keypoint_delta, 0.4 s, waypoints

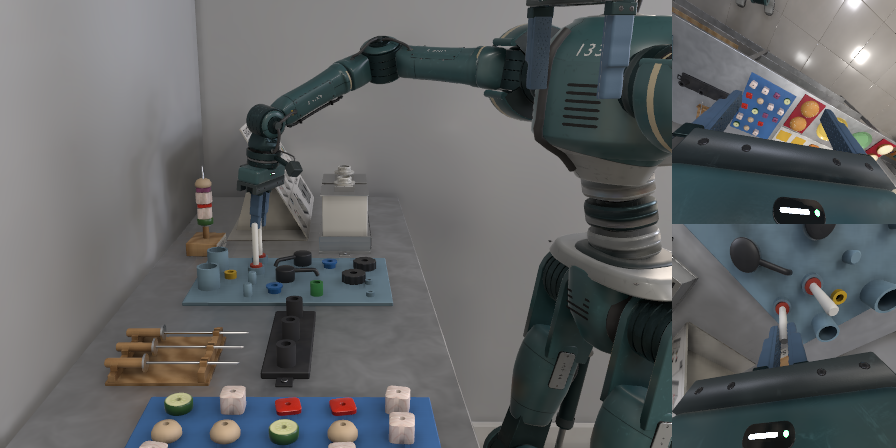R -162 372 1341, -12 99 5, -42 0 -91, 11. L 234 47 684, 0 100 0, 28 0 -96, 110. Base. Camera 1341, 0 27 96, 100 0 0

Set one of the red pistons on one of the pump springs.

R501483502497501495501501503 L500500501 B500500500
